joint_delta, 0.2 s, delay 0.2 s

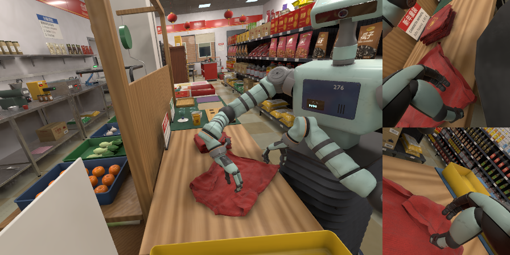R joints 55 35 -44 83 112 -80 -25, 502 -54 878, -3 10 -99, 2 99 10, 40, tips 13 13 105, 18 66 105, 4 66 105. L joints 38 13 -65 128 56 -111 66, 250 -82 865, -1 4 -100, -49 87 4, 46, tips 13 -10 105, 18 -68 105, 3 -69 105. Torso joints 254. Base. Camera 840 373 1333, -39 -84 -37, -89 45 -10

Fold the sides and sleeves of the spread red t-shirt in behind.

R488484480503429539535501t500500500i500500500m500500500 L492519482484469569447501t500501500i500500500m500500500 B500500500
